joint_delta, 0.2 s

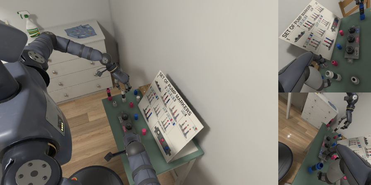R joints 63 48 -102 124 53 -38 4, 335 -58 127, 0 0 -100, 17 99 0, 43, tips 15 18 124, 24 76 125, 6 76 125, -10 40 66, -21 39 60. L joints 37 75 -66 101 96 -34 -39, 452 340 122, -1 0 -100, -64 77 1, 37, tips 15 -21 124, 24 -73 125, 7 -73 125, -10 -41 66, -22 -40 59. Torso joints 823. Camera 243 -423 929, 26 63 -73, 91 -41 -3

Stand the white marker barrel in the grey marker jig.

R500500500500500500500501t500500500i500500500m500499499r500500500l500500500 L487485497477507512477493t500496500i500505500m500505500r500500500l500501500
